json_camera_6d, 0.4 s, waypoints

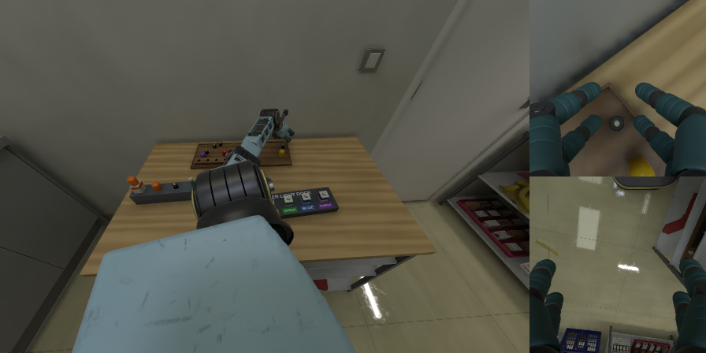R 395 349 146, 0 68 73, -27 -71 65, 112, tips 19 -66 131, 19 66 131, -19 66 131, -19 -66 131. L 107 -213 928, 39 14 91, 80 44 -41, 31, tips 19 24 131, 19 -24 131, -19 -24 132, -19 24 131. Base. Head 74 47. Camera 618, 0 -68 -74
{"right": {"position": [0.395, 0.349, 0.146], "rotation": [-0.962, 0.200, -0.185, -0.272, -0.707, 0.653], "gripper": 0.112, "thumb": [0.019, -0.066, 0.131], "index": [0.019, 0.066, 0.131], "middle": [-0.019, 0.066, 0.131], "ring": [-0.019, -0.066, 0.131]}, "left": {"position": [0.107, -0.213, 0.928], "rotation": [0.456, -0.888, -0.054, 0.802, 0.437, -0.408], "gripper": 0.031, "thumb": [0.019, 0.024, 0.131], "index": [0.019, -0.024, 0.131], "middle": [-0.019, -0.024, 0.132], "ring": [-0.019, 0.024, 0.131]}, "base": [0.000, 0.000, 0.000], "head": [1.295, 0.825]}

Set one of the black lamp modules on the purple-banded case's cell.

{"right": {"position": [0.396, 0.349, 0.146], "rotation": [-0.962, 0.200, -0.184, -0.272, -0.707, 0.653], "gripper": 0.112, "thumb": [0.019, -0.066, 0.131], "index": [0.019, 0.066, 0.131], "middle": [-0.019, 0.066, 0.131], "ring": [-0.019, -0.066, 0.131]}, "left": {"position": [0.106, -0.185, 0.957], "rotation": [0.456, -0.888, -0.054, 0.802, 0.436, -0.408], "gripper": 0.031, "thumb": [0.019, 0.024, 0.131], "index": [0.019, -0.024, 0.131], "middle": [-0.019, -0.024, 0.132], "ring": [-0.019, 0.024, 0.131]}, "base": [0.000, 0.000, 0.000], "head": [1.292, 0.824]}
